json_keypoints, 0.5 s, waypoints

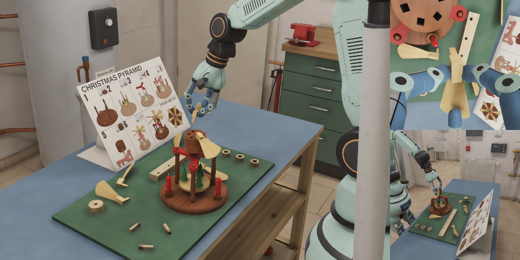R 454 -33 253, 28 11 -95, 93 -29 24, 42, tips 0 -13 147, 11 9 147, -52 30 147. Base. Camera -161 903 738, 50 -75 -44, -83 -56 2
{"arm": {"points": [420.1, -46.1, 367.0, 425.3, -24.4, 245.1, 482.5, -42.4, 260.0], "thumb": [0.0, -12.7, 146.6], "index": [11.2, 8.6, 147.3], "middle": [-51.8, 30.0, 146.6]}, "base": [0.0, 0.0, 0.000]}

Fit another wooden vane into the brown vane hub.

{"arm": {"points": [410.4, 3.4, 383.6, 422.4, -1.3, 261.9, 464.0, 19.1, 274.7], "thumb": [0.0, -8.1, 144.8], "index": [7.6, 3.4, 144.8], "middle": [-51.2, 30.4, 146.7]}, "base": [0.0, -0.2, 0.000]}
